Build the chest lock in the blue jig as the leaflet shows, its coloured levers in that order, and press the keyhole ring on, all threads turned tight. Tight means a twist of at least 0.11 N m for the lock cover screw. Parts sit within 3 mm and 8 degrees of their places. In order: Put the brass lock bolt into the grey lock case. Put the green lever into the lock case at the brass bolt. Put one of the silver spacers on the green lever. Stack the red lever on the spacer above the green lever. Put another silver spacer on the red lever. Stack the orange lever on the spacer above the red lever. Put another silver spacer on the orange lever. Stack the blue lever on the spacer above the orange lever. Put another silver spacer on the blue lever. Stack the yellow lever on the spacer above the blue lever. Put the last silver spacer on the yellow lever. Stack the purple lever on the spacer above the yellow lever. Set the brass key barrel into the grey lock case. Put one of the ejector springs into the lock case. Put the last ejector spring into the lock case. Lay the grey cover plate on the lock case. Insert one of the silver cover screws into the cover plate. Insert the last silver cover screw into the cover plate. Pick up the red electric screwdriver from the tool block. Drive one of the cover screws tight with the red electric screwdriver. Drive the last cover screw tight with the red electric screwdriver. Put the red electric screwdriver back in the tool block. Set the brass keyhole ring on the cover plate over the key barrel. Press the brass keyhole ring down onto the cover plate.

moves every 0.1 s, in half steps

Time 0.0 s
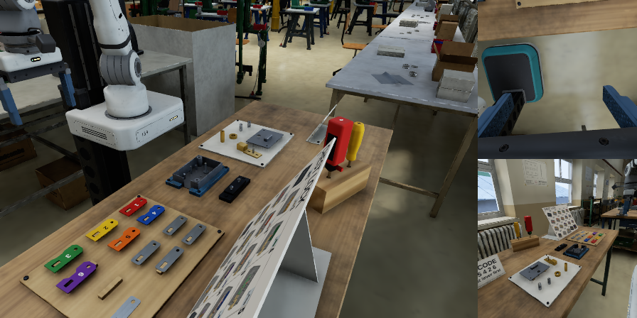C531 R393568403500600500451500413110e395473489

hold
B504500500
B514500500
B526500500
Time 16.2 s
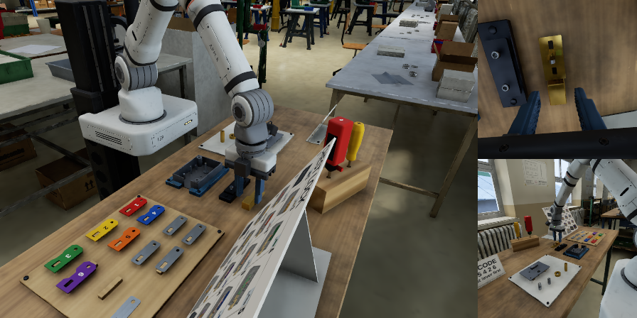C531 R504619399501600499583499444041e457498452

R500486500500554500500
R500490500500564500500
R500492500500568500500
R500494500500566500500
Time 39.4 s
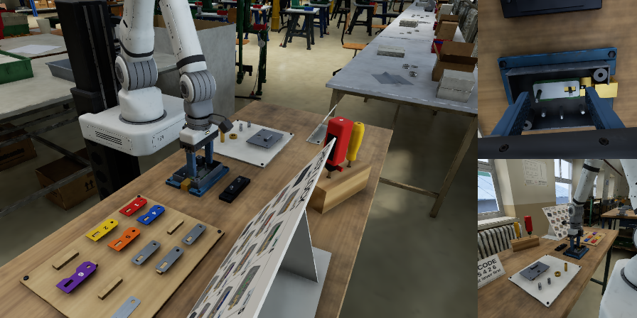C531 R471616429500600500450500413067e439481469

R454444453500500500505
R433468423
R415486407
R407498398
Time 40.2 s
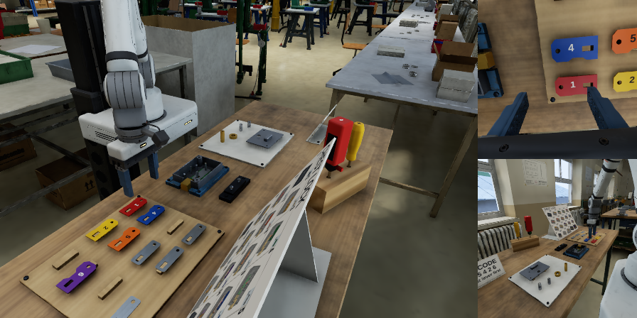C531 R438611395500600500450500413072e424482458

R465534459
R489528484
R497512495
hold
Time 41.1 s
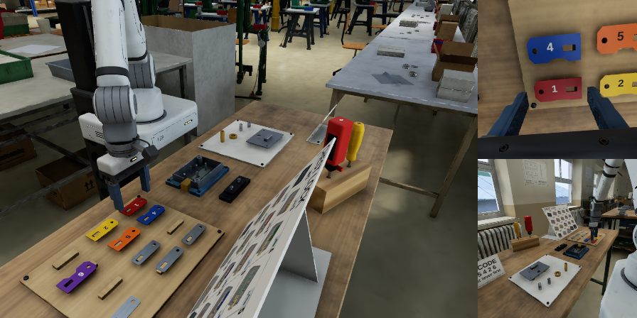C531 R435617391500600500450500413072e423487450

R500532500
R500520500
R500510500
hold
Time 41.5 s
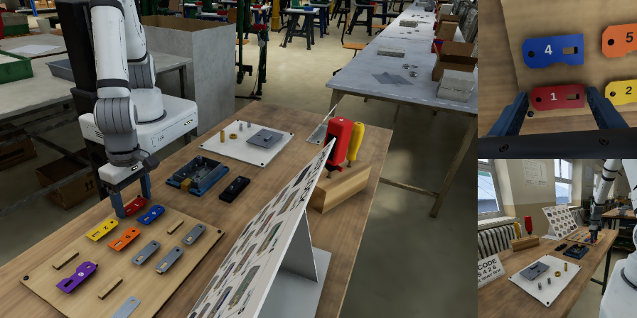C531 R435622391500600500450500413072e423489447

hold
R500500500500500500487
hold
hold
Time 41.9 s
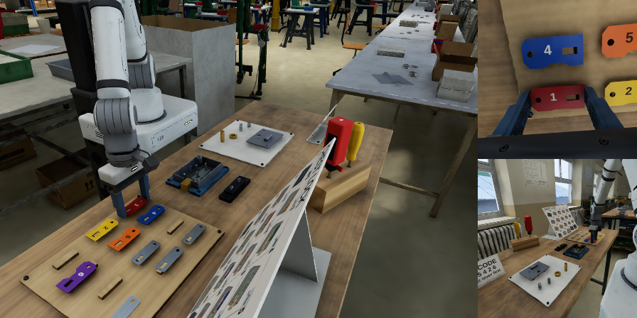C531 R435622391501600500450500413064e423489447

hold
hold
R500498500500500500492
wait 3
R501478503
R506458508
R527444532
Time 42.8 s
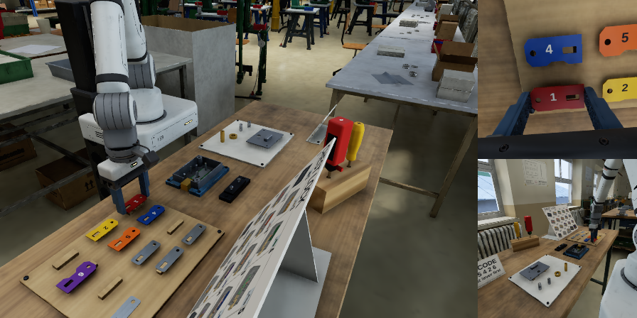C531 R435618392501600500450500413064e423487450

R552450559
R575468584
R584486595
R589498599
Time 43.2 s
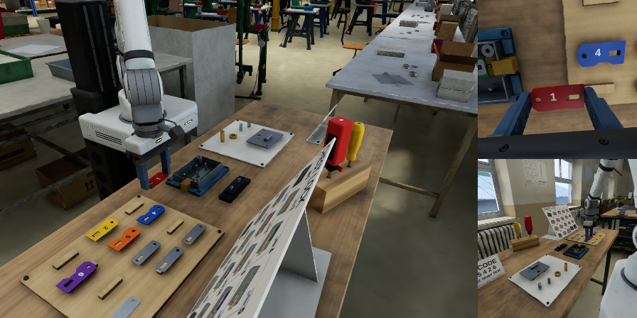C531 R449611406500600500450500413064e427481463

R589500599
R587502599
R582506590
R559520564
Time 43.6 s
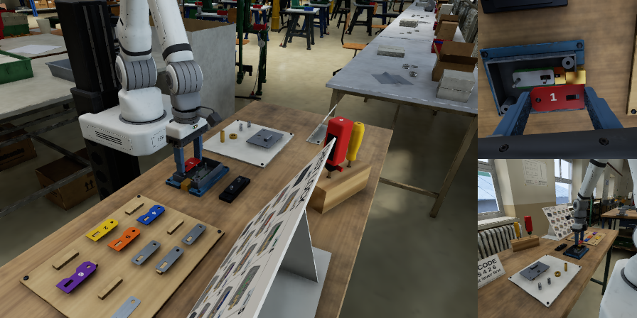C531 R467612425500600500450500413064e434478472

R534530537
R513526513
hold
hold
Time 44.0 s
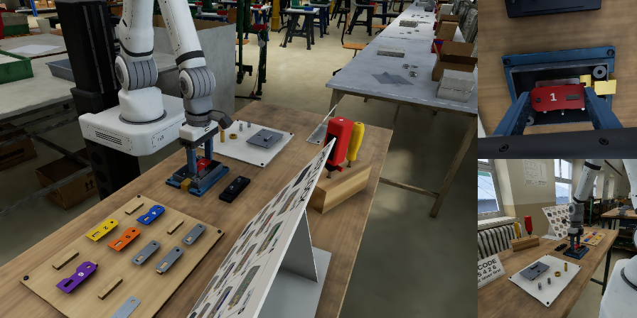C531 R471616429500600500450500413064e438480471

hold
R500500500
hold
R500504500
R500506500
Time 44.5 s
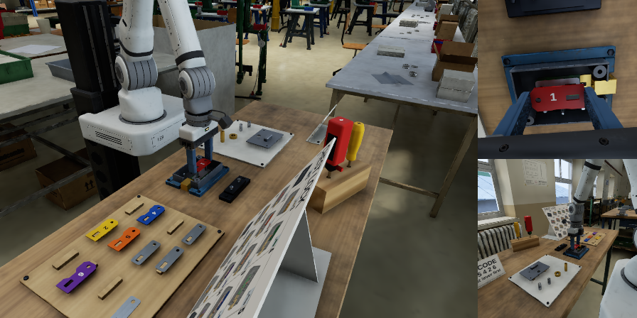C531 R471616429500600500450500413064e438480471

R500510500
R500512500
R500512500
R500512500
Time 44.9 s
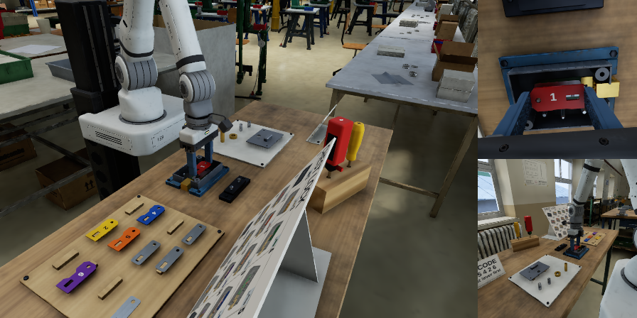C531 R471619429500600500450500413064e440481469

R500512500
R500512500
R500512500
R500512500
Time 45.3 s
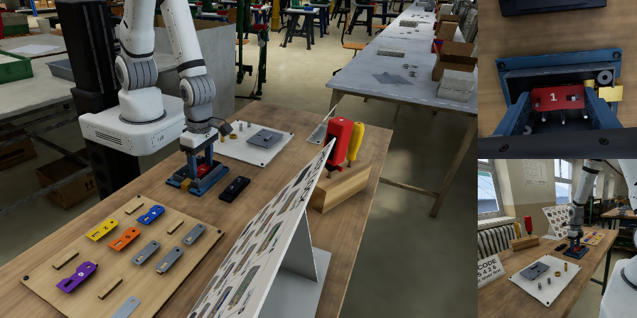C531 R471621429500600500450500413064e441482467

R500512500
R500510500
R500506500
hold
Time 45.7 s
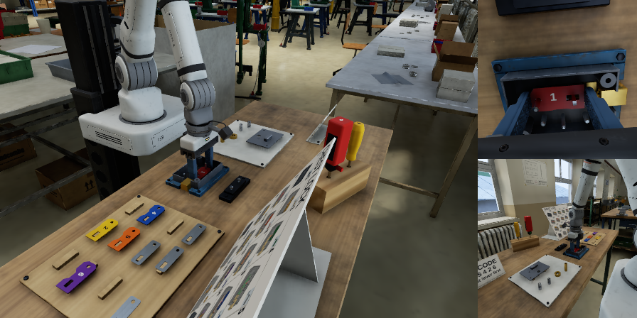C531 R471623429500600500450500413064e442483466

hold
R500500500500500500510
R500500500500500500505
hold
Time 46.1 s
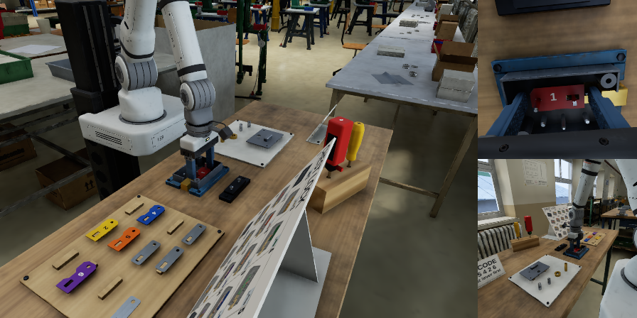C531 R471623429500600500450500413073e442483466

hold
hold
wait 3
R500472500
R497444495
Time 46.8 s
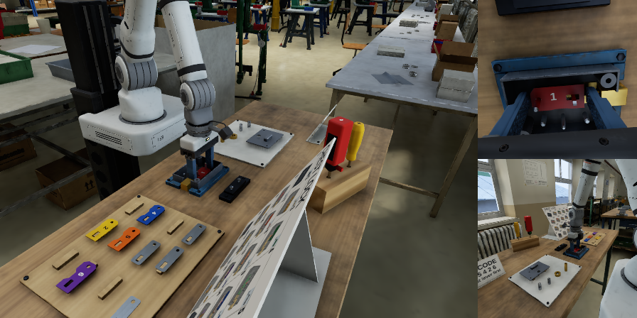C531 R471622429500600500450500413069e441482467

R492430472
R483444444
R478468406
R471488383
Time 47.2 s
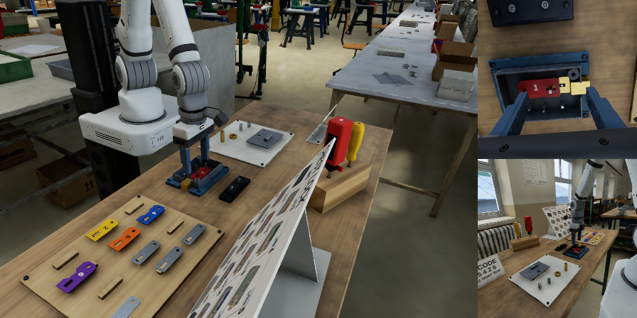C531 R468611419501600500450501413069e435480469

R469498372
R468500369
R468500369
R468500369
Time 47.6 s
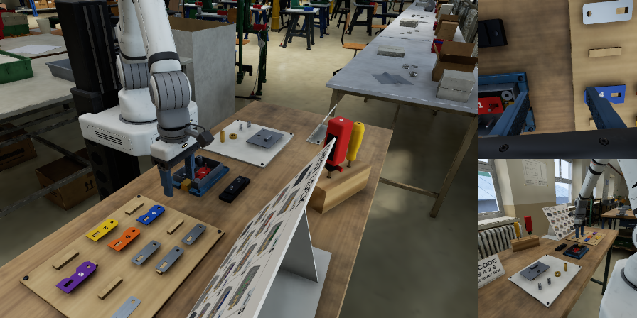C531 R461610394501600501450501413069e434486455

R469500370
R469500372
R470500374497500501500
R471506383
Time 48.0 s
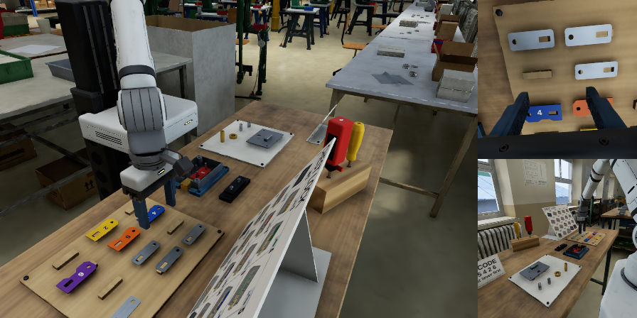C531 R454611368501600501451501413069e432496440

R479520417
R488534454
R497526484
hold
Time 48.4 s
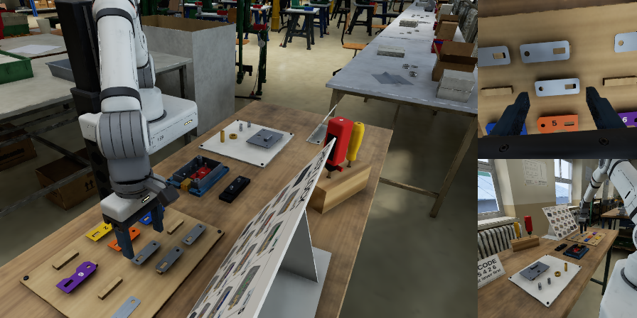C531 R451616356500600500451501413069e431504432

hold
hold
hold
R502512501
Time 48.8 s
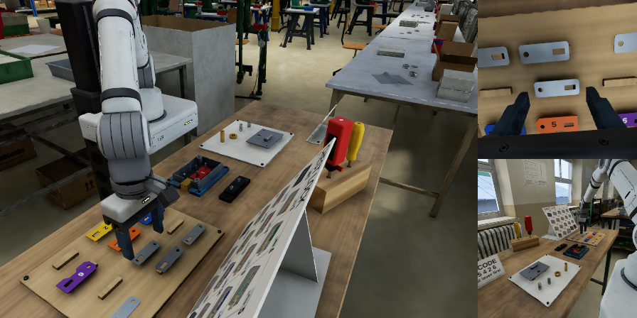C531 R451616356500600500451500413069e431504432

R502524501501500498500
R502534501
R500532500
R499522502
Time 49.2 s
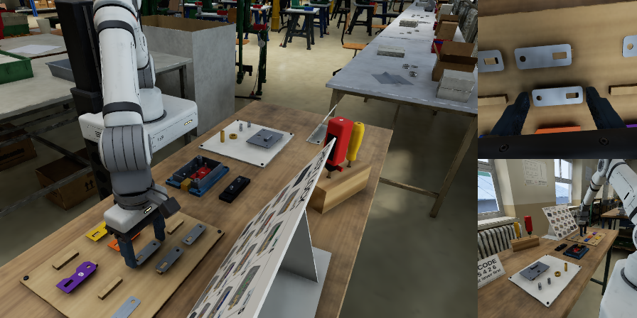C531 R451622356501600500451501413069e432507430

hold
R500502500
hold
R500500500500500500488
hold
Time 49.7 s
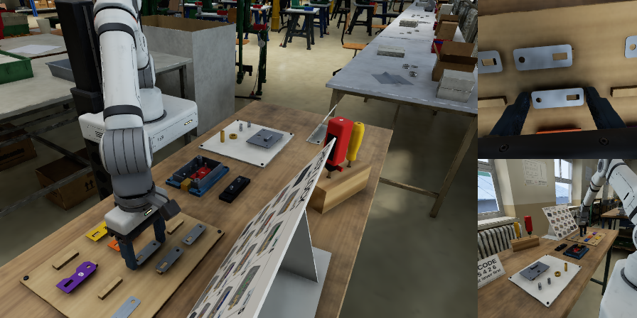C531 R451622356501600500451501413069e432507429

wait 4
R500500500500500500492
hold
hold
R499480502
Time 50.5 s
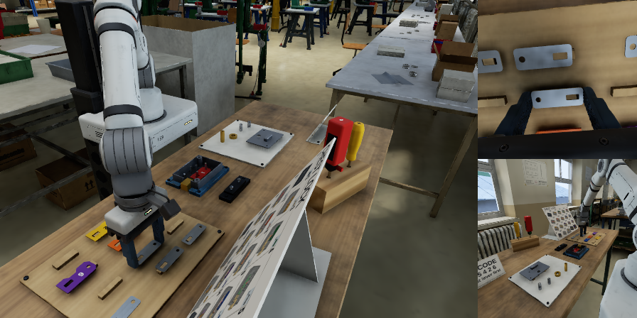C531 R451622357501600500451501413062e432507429

R501460509
R509442537
R517444571
R525462601
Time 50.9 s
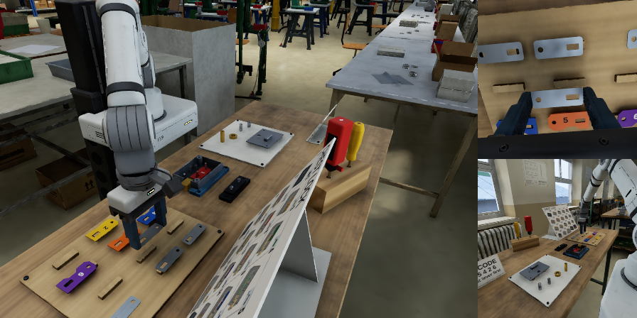C531 R453613363501600500450500413062e431499437

R528486619
R530500626
R530500626
R530500626
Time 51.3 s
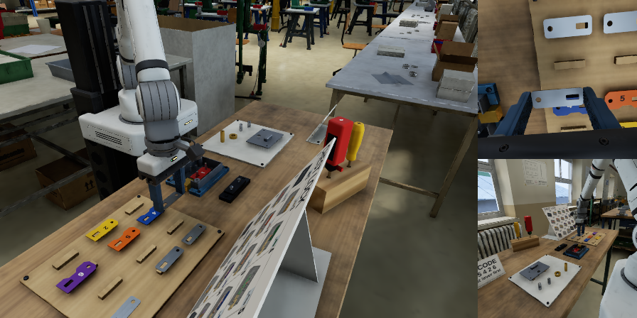C531 R460611387501600500450500413062e433488451

R530500626
R530502626
R531500624
R529502621
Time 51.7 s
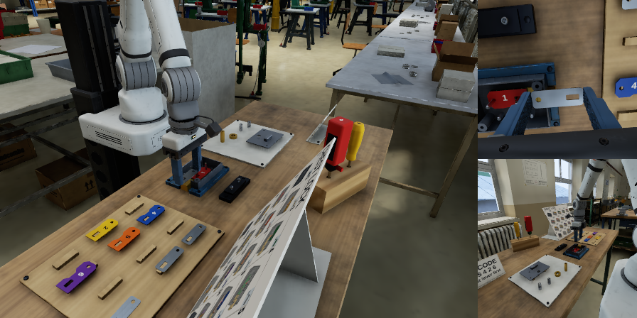C531 R466611412501600500450500413062e435481465

R528506613
R520518580
R511530544
R506526515
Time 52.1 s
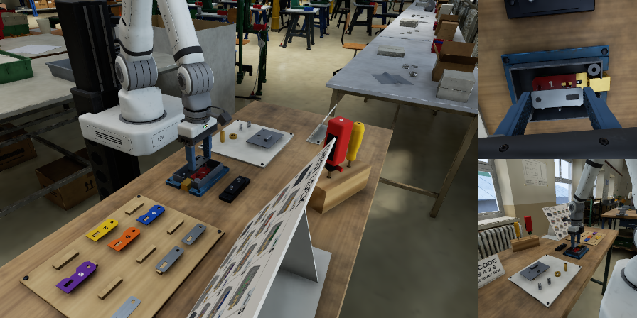C531 R471614429501600500450500413062e437479472

hold
hold
R498498499
hold
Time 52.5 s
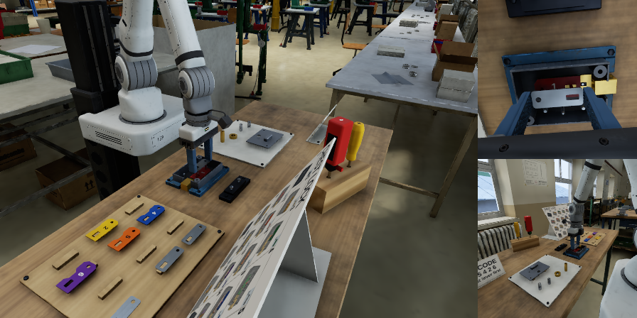C531 R471616429501600500450501413062e438480471

hold
hold
R500502500
R503504499
R503508499
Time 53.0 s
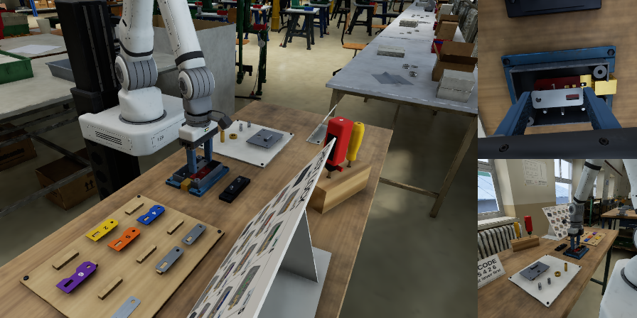C531 R471616429501600500450501413062e438480471

R500510500
R500512500
R500512500
R500512500
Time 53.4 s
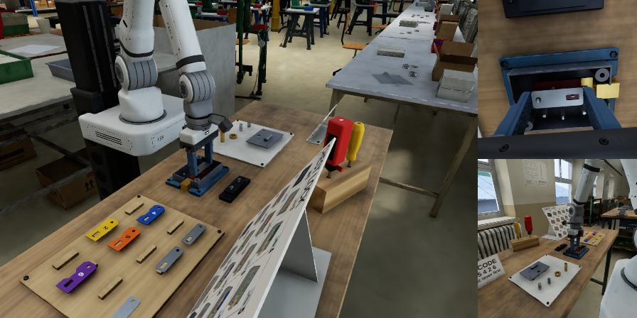C531 R471619429501600500450501413062e440481469

R500512500
R500512500
R500512500
R500512500
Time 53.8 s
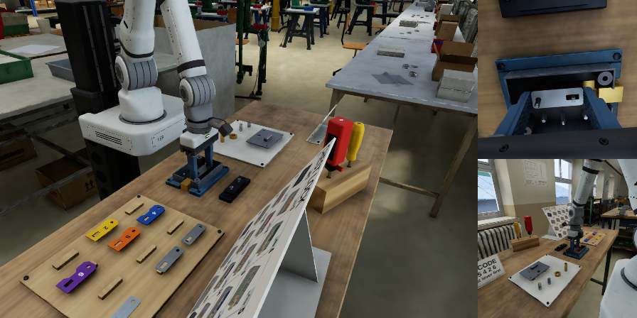C531 R471621429501600500450501413062e441482467

hold
R500504500
hold
R500500500501500503510
